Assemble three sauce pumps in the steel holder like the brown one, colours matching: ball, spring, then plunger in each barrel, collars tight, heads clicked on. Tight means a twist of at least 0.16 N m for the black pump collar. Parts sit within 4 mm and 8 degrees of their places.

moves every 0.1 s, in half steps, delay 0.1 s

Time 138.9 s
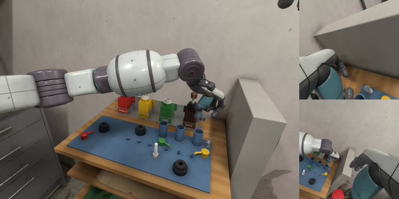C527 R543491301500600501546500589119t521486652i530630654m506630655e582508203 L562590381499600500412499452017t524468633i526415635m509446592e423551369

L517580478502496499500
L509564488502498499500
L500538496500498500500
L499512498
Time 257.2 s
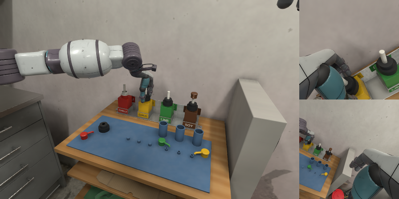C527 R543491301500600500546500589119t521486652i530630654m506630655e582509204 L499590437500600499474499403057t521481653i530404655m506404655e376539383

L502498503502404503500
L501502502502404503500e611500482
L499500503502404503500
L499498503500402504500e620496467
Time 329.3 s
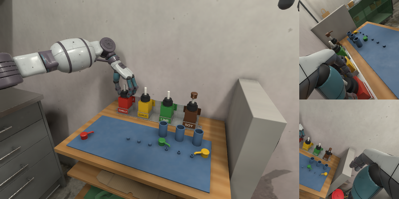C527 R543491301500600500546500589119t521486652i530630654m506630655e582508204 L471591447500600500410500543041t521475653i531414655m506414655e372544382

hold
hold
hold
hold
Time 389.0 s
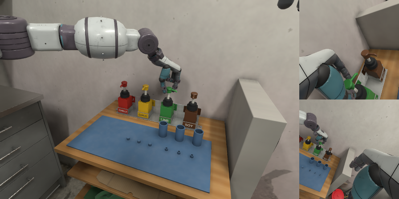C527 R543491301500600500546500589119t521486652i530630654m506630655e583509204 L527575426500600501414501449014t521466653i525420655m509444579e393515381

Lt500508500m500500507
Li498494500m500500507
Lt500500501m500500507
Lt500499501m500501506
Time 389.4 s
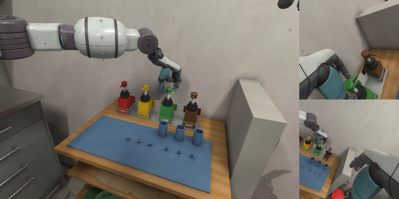C527 R543491301500600500546500589119t521486652i530630654m506630655e582509204 L527575426500600501414501449028t521475653i523410655m509444586e393515381

L500488500
L500468500
L500454500m499500501
L499454498e501474497
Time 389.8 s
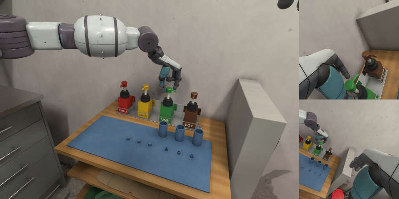C527 R543491301500600500546500589119t521486652i530630654m506630655e582509204 L527572426500600501414501449026t521474654i522410655m509445592e393514381

L499470498m500500501
L500486500
hold
L501500502
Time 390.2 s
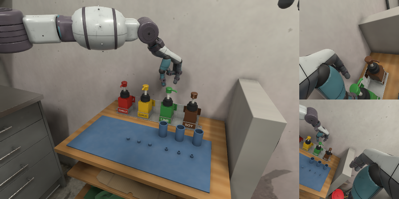C527 R543491301500600500546500589119t521486652i530630654m506630655e582508204 L527566426500600501414501449026t521474654i522410655m509446593e393510381

hold
L500500500t500495500i500505500
L499502498t500494500i500507500
L497504499t500494500i500507500
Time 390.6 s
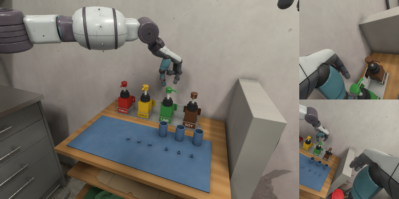C527 R543491301500600500546500589119t521486652i530630654m506630655e583508204 L527566426500600501414501449025t521473654i522411655m509446593e393510381

L497504502t500495500i501507500
L497504502t500495500i501507500
L498504501t500495500i501507500
L497504499t500495500i501507500
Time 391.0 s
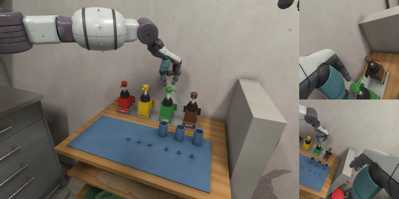C527 R543491301500600500546500589119t521486652i530630654m506630655e582508204 L526566426500600501414501449013t521466654i523420655m509446593e392511381

L497504499t500495500i501507500
Lt500495500i501507500
L498504501t500494500i501507500
L498504501t500494500i501507500
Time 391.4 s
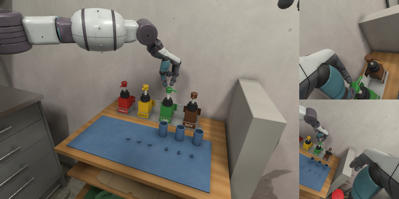C527 R543491301500600500546500589119t521486652i530630654m506630655e582508204 L526567426500600501414501449003t522460654i524428656m509445593e392511381

L498504501t500494499
L497504499t500494499
L499508498t500495500
L500510500
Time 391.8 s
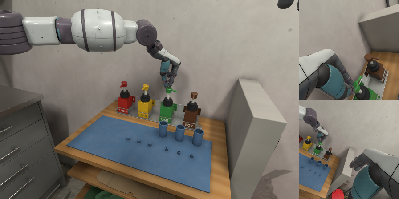C527 R543491301500600500546500589119t521486652i530630654m506630655e582508204 L525568427500600501414501449000t522454653i525436655m509445593e392512381

L500512500t500499500i499500500
L500512500t500498499i500502500m500500499
L500516500t500497498
L500520500t501489496i502510496m500500496
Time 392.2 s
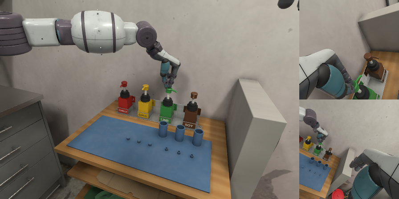C527 R543491301500600500546500589119t521486652i530630654m506630655e582508204 L525569426501600501414501449000t521453654i525435655m509445593e391513381

L498522501
L498524501m500500496
L498528501i501510497m500500496
L498528501t501492498i502512496m500500496
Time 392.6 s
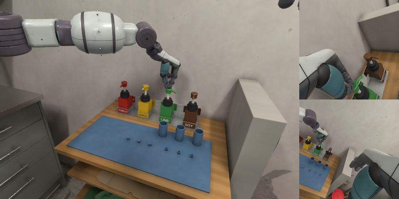C527 R543491301500600501546500589119t521486652i530630654m506630655e582508204 L525570426502600501414502449000t521451653i525436655m509445589e391513381

Lt501495499i501506498m500500496
Lt501494499i501507498m500500496
Lt501492498i501508498
Lt501492497i501509497m500499497
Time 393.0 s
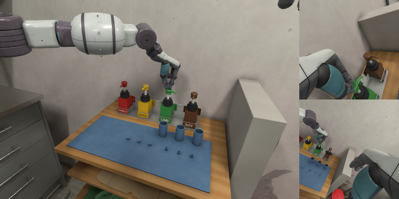C527 R543491301500600501546500589119t521486652i530630654m506630655e583509204 L525571426502600501414502449000t521451653i525436655m509445584e391514381

Lt501494498i501507498
L499510503t501496499i501504499m500500499
L499494503499496503500t500506500i498489502m500501505e503486498
L501486502499488503500t500518501i497480501m500502510e504474495
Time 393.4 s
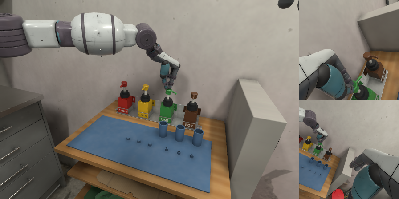C527 R543491301500600501546500589119t521486652i530630654m506630655e582509204 L525571426501600501414501449000t521452653i525437655m509444581e391514381

L503484498498478501500t501518501i498481500m500501511
L505488497500472500500t501515500i498482499
L505492497501468502500t500507499i499489498
L504494500501468502500i499494499
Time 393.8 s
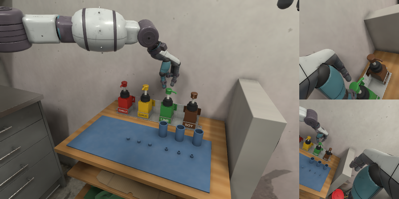C527 R543491301500600500546500589119t521486652i530630654m506630655e583509204 L526568426500600500422500438017t522469654i523418655m509446592e393509381

L504498500499468503500
L504500500498476501500t500501500
L503500498500488500500
hold
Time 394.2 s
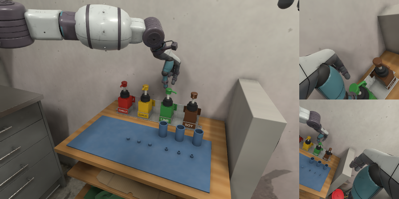C527 R543491301500600500546500589119t521486652i530630654m506630655e582509204 L527567426500600500437499423023t521472653i522412654m509446593e397506379

hold
hold
L498520501e500500500
L497538502501500502500
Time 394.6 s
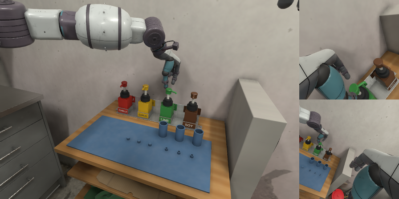C527 R543491301500600500546500589119t521486652i530630654m506630655e582509204 L527567426500600500438500422024t521473653i522412654m509446593e397506379

L497542502
L498536501
L499520503
hold
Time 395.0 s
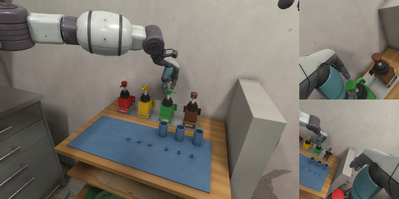C527 R543491301500600500546500589119t521486652i530630654m506630655e582508204 L526575426499600500438500422024t521473653i522412654m509446593e397508380

L500498500
hold
hold
hold
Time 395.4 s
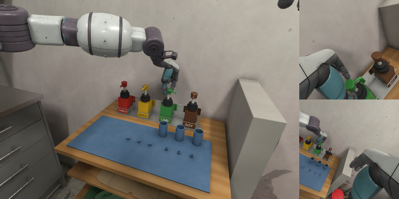C527 R543491301500600500546500589119t521486652i530630654m506630655e582508204 L526575426499600501438500422024t521473653i522412654m509446593e397509380

Lt500496500i500502500
Lt500495500i500503500
Lt500495500i500503500
Lt500496500i500504500
Lt500496500
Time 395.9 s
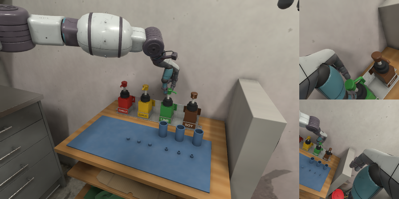C527 R543491301500600500546500589119t521486652i530630654m506630655e582508204 L526575427499600500438500422018t521468653i522414654m509446593e397509380

Lt500496500i500504500
Lt500496500i500504500
Lt500501500i500501500
Lt500498499i500502499
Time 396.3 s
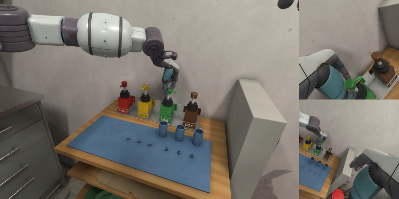C527 R543491301500600500546500589119t521486652i530630654m506630655e582508204 L526575427499600500438500422013t521465653i523417655m509446593e397509380

Lt501494498i501505498m500500497
Lt501491498i501508498m500501496
hold
Lm500500496
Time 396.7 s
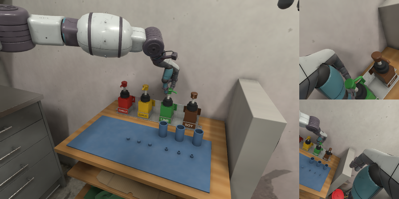C527 R543491301500600500546500589119t521486652i530630654m506630655e582508204 L526575427499600500438500422011t522464653i523418654m509446590e397509380

Lm500500496
Lm500500496
Lm500500496
hold
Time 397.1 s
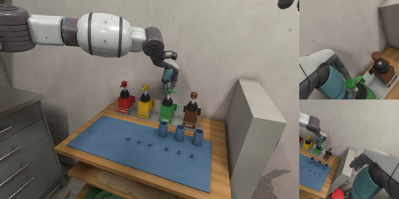C527 R543491301500600500546500589119t521486652i530630654m506630655e582508204 L526575427499600500438500422011t522464653i523419654m509447586e397509380

Lm500500496
L500500500500506500500
L500500500500532500500e483502503
L498500501500558500500m500499498
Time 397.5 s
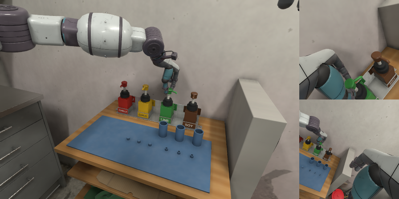C527 R543491301500600500546500589119t521486652i530630654m506630655e582508204 L526575426499600501437500423011t522464653i523419654m509446581e397509380

L498500504499568498500e482530509
L499500503499570498500
L501500502499570498500m500498499
L501502502497570499500
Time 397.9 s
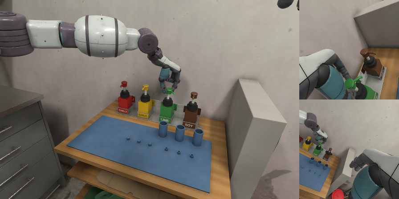C527 R543491301500600501546500589119t521486652i530630654m506630655e582508204 L526575427499600501409499458011t522464653i523419654m509446579e394514381

L501502502498570501500
L503502501498566501500
L502502499497562499500
L502500499497552499500
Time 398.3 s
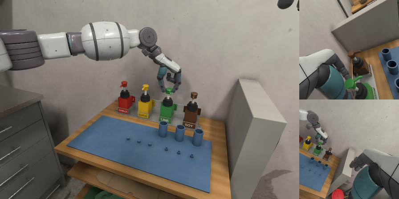C527 R543491301500600500546500589119t521486652i530630654m506630655e582508204 L526576427499600501400499506012t522464653i523419654m509444578e401525380

L502502499498542501500
L502500499501530502500
L501500497501520502500
L499500498499510503500
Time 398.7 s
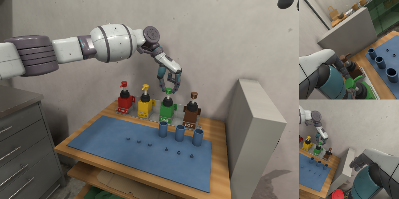C527 R543491301500600500546500589119t521486652i530630654m506630655e582508204 L527576427500600501407500537012t522464653i523419654m509444578e412528376

hold
hold
L501500502500500500500
hold
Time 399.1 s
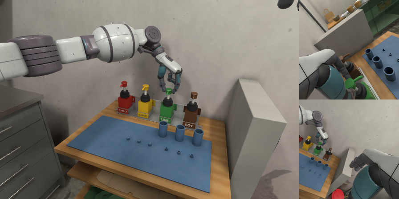C527 R543491301500600500546500589119t521486652i530630654m506630655e582508204 L526576427499600500409499541012t522464653i523419654m509444578e415527375

L500500500
Li501506499
Lt500497500i500503500
Lt500501500i500500499
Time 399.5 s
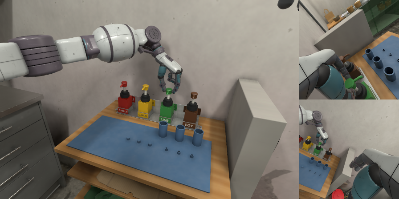C527 R543491301500600500546500589119t521486652i530630654m506630655e582508204 L527575427499600500409499541012t522464653i523418654m509444578e415528375

Li500499500
Lt500501500
Lt500501500i500499500
Lt500502500i500498500
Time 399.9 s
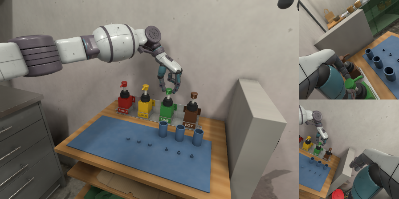C527 R543491301500600500546500589119t521486652i530630654m506630655e582508204 L526576427499600500409499541015t521465653i523417654m509444578e415528375

hold
Lt500502500m500501502
Lt500503500m500501507
hold
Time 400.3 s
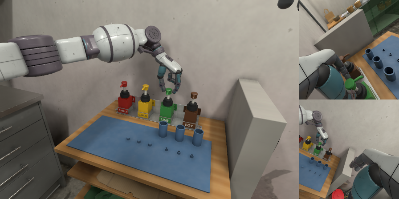C527 R543491301500600500546500589119t521486652i530630654m506630655e582508204 L526575427499600500409499541017t521467653i523415654m509444579e415528375

Lm500500507
Lt500501500i499499500m499500507
Lm499500506
L498486501m500500503
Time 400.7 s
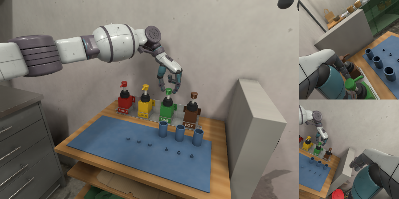C527 R543491301500600500546500589119t521486652i530630654m506630655e582508204 L526575427499600500409499541019t521469653i523415654m509445588e415528375

L497468502m500500502
L497458502m500500502
L497460499
L497474499m500500501
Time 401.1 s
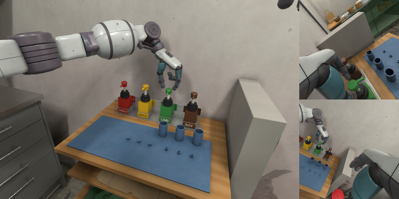C527 R543491301500600500546500589119t521486652i530630654m506630655e582508204 L526570427499600500409499541020t521470653i522414654m508445592e415525375

L500488500
hold
L501500502
hold
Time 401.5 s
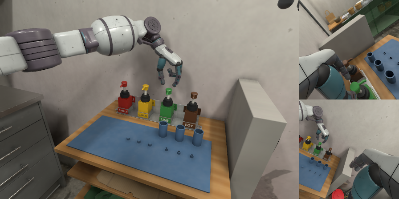C527 R543491301500600500546500589119t521486652i530630654m506630655e582508204 L526567427499600500409499541020t521470653i522414654m509445593e415523375

L500498500t500503500i500498500
L501482497t500506500i499495500
L500460496t500509500i499492500e495474499
L496434486500496500500t500510500i499490500e477462505
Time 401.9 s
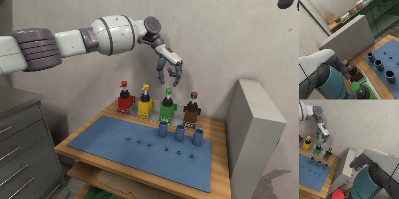C527 R543491301500600500546500589119t521486652i530630654m506630655e582508204 L526566427499600500409499541023t521472653i522412654m509445593e416523375

L490418476500492500500e463458513
L484412463500488500500e444460516
L481416453500486500500e435460516
L481418446499482498500e429456515
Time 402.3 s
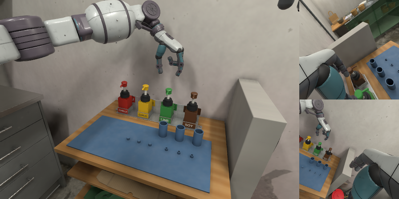C527 R543491301500600500546500589119t521486652i530630654m506630655e583509204 L524550422499600501407499536037t521481653i521402654m509445593e408515377

L477428439497480499500
L477430435497480499500
L474440431499478498500
L478462436499480498500
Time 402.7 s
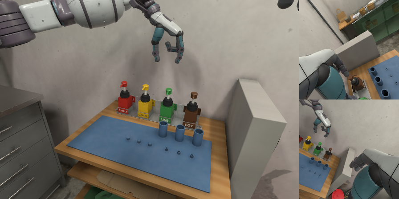C527 R543491301500600501546500589119t521486652i530630654m506630655e582508203 L520534410499600501403499522038t521482653i521402654m509445593e394506380

L479484447497484499500e448482503
Re500500500 L488500470497490499500e471488502
L496502490
L502496499
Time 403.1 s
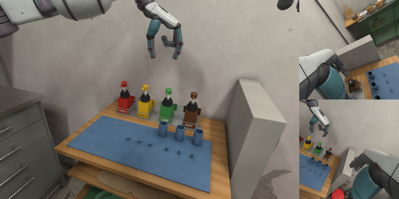C527 R543492301500600500546500589119t521486652i530630654m506630655e583509204 L515530399499600500401499510038t521482653i521402654m509445593e383502381

hold
hold
hold
hold
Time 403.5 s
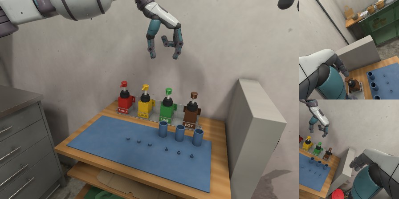C527 R543491301500600500546500589119t521486652i530630654m506630655e582508203 L515529399500600500401500510038t521482653i521402654m509445593e383501381

L500498500
hold
hold
hold
hold
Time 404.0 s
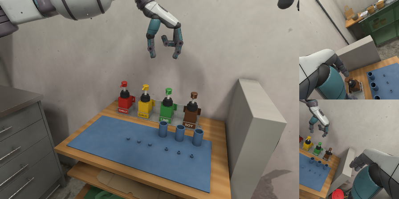C527 R543491301500600500546500589119t521486652i530630654m506630655e582508203 L515529399500600500401500510038t521482653i521402654m509445593e383501381

hold
hold
hold
hold
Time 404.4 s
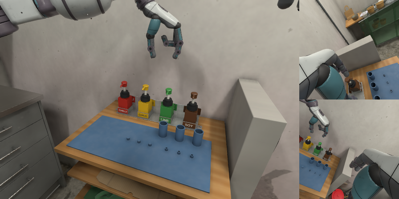C527 R543491301500600500546500589119t521486652i530630654m506630655e582508203 L515529399500600500401500510038t521482653i521402654m509445593e383501381

hold
hold
hold
hold
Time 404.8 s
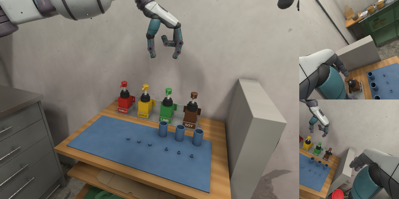C527 R543491301500600500546500589119t521486652i530630654m506630655e582508203 L515529399500600500401500510038t521482653i521402654m509445593e383501381

done
